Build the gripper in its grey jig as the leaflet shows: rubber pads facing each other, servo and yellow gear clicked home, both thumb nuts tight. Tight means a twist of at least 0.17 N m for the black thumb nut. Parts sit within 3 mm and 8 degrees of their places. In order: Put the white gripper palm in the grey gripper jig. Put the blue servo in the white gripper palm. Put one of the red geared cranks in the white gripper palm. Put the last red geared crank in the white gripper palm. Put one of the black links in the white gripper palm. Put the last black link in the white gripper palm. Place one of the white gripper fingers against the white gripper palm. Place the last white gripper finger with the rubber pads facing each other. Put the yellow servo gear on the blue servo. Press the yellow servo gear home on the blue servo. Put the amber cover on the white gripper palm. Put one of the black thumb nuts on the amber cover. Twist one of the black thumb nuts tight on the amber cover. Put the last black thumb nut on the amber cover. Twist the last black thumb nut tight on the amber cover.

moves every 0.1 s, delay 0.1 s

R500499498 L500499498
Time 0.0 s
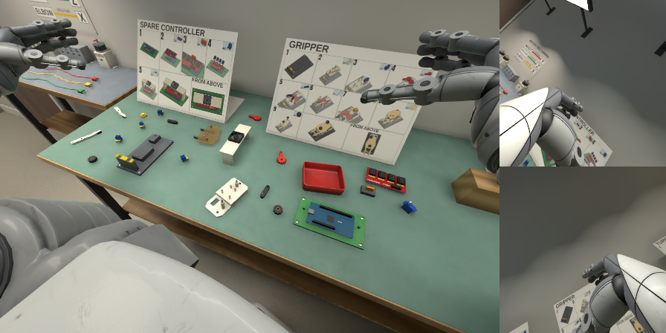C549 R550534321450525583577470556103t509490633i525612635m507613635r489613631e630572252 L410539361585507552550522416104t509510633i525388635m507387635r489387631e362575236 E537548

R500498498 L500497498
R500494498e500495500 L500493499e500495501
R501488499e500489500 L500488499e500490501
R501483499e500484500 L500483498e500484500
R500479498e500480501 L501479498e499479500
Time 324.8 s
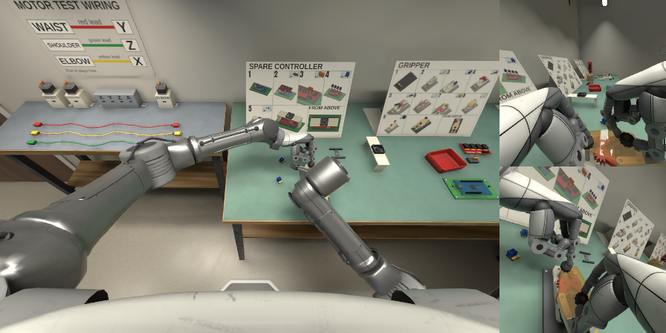C555 R559658340502600504563496577010t517532622i518568623m507549568r489546561e587644250 L555654359551577461418531453000t522452587i519448634m507453580r489457571e438604319 E500555

Rt498507498 L499506499i499497501
Rt498507498
Rt499504499i501495498
R499498500500499500500t500501500i500499500 Li499498500
R499497500500494500500t500499500i500500499 Li499498500
R500498500500483500500t500499500i500501500
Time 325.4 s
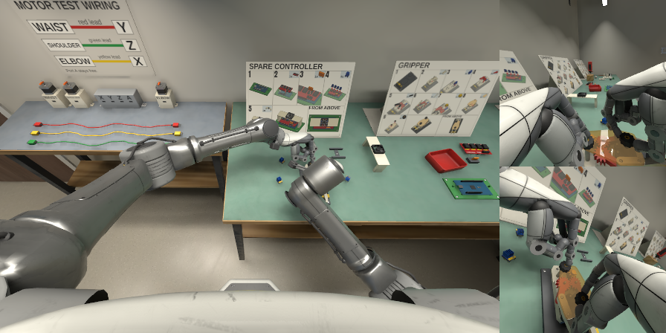C555 R559658340503600504565495576010t517532622i518569624m507549568r489546561e585644251 L555654359551577461418531453000t522452587i518448635m507453580r489457571e438604319 E500555

R500499500500470500500t500499500e542486491 Li499496501
R501499500500457500500t500499500i500501500
R501499500500449500500t500497500i500502500 Li499495501
R501499500500445501500
R500499500500445501500e571443507 Li498494501
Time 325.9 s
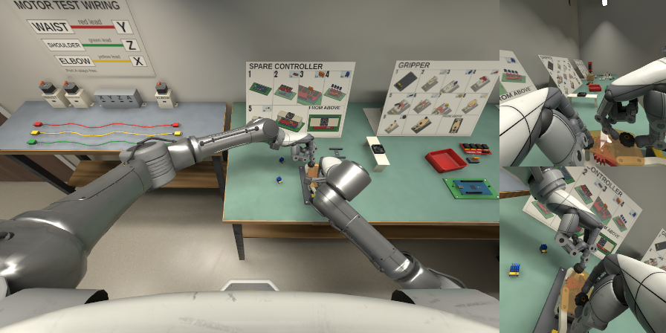C555 R559658341502600504501496600014t516529622i518571624m507549568r489546561e614630247 L555654359551577462418531453000t522452587i519448634m507453580r489457571e437604319 E500555

R499498500500448502500i500501500m500499505r500498505
R500498501500451502500m500498508r500497507 Li498493502
R500498501499455502500m500498508r501497507 Li498492502
R501497501499457502500m500500506r500499506
R501497501499457502500m500500504r500500504e515448541 Li498493501
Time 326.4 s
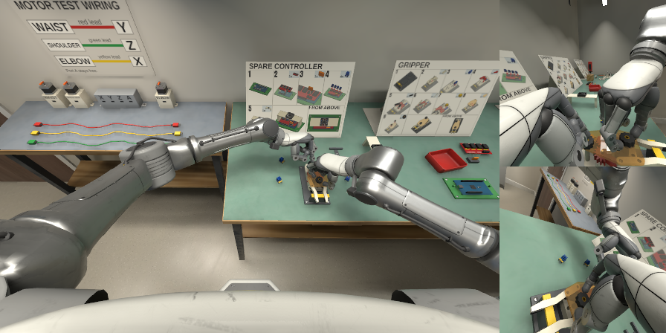C555 R558658341499600503428497569015t516528622i518573624m507547575r489543567e636605257 L554653359551577462418531453000t522452587i519448635m507453580r489457571e437604319 E500555

R501498501499458502500 Li498492501
R499498501499458501500m500500502
R498498501499456501500 Li498491502
R498497501499452501500
R498498500499448500500 Li497490502
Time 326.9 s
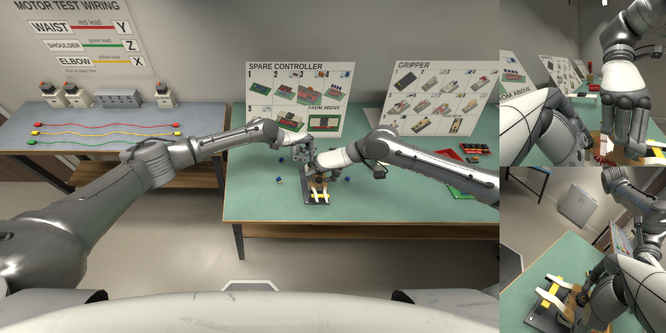C555 R559658341497600501400497499015t516528622i518573624m507547580r489543571e637587277 L554654359551577461418531453000t522452587i519448634m507453580r489457571e437604319 E500555

R498498500499444500500
R497498500498446499500 Li497489502
R498498501498456499500
R499499500499469499500 Li497489502
R499499500499484499500 Li497488502
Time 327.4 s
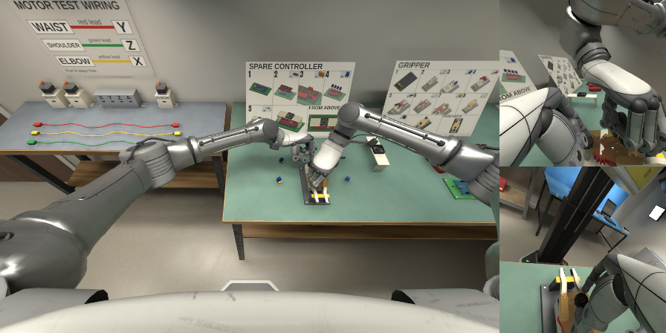C555 R558657340497600497443496418015t516528622i518573624m507547580r489543571e622588299 L555654358551577461417531453000t522452587i518448635m507453580r489457571e438604319 E500555

R500499500
hold
Li497488502
Rt500502500i500497500
Rt501505500i500495500
R499500500500501500500i500495500 Li497487502
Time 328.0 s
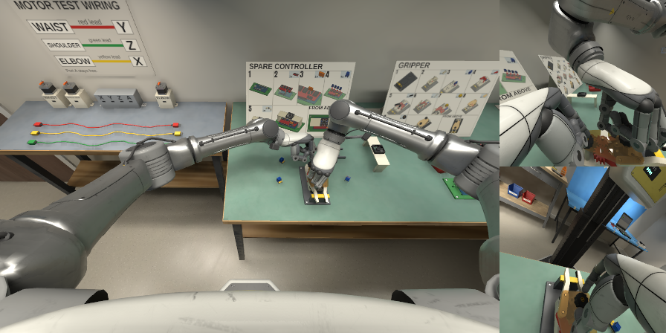C555 R558657340498600496451496413015t516528622i518572624m507547580r489543571e620588301 L555654359551577461417531453000t522452587i518447635m507453580r489457571e437604319 E500555

R500500500500502500500t501505500i501495500
R500500500500508500500t500501500i500498499
R500500500500519500500t500504499i501495498m500500498r500500499
R500501500501531500500t500507498i501492496m500500496r500500497
R501501500501544500500t500508498 Li497487502
